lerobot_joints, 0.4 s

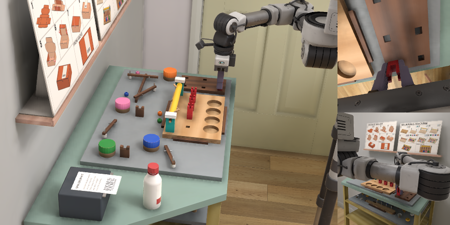R joints 79 88 -86 138 -88 94 -131, 559 -56 49, 0 1 -100, 16 -99 -1, 23. Torso joints 615. Base. Camera 226 1707 953, 24 -83 -50, -95 -31 4
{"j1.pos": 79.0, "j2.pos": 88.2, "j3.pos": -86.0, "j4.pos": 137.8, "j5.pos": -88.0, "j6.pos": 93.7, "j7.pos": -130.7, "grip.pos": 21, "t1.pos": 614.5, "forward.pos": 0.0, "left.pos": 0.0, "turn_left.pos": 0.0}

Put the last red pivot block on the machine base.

{"j1.pos": 78.0, "j2.pos": 90.2, "j3.pos": -81.5, "j4.pos": 137.3, "j5.pos": -83.3, "j6.pos": 95.3, "j7.pos": -129.8, "grip.pos": 0, "t1.pos": 614.6, "forward.pos": 0.0, "left.pos": 0.0, "turn_left.pos": 0.0}
